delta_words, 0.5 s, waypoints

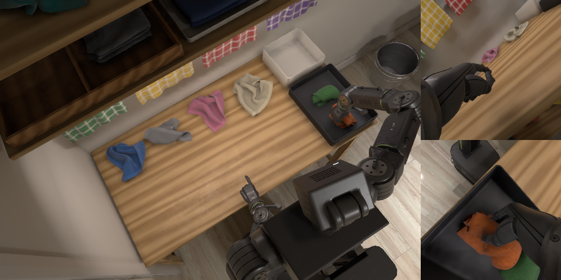R 474 1439 657, 50 82 30, -69 58 -43, 16, tips 13 24 105, 18 53 106, 3 52 106, -11 51 103, -23 51 92. L 28 1442 331, -15 93 34, 39 37 -84, 0, tips 28 -65 79, 25 -93 102, 5 -34 54, -8 -32 49, -19 -32 46. Base. Camera 2288, -9 93 36, 100 10 0

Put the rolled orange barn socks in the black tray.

R left 12 down 3 near 5 tipnear 7 tipleft 13 open 14t499495498i499509499m500510500r500509499l500511500 L right 0 tipaway 0t500500500i500501500m500500500r500500500l500500500 B500500500
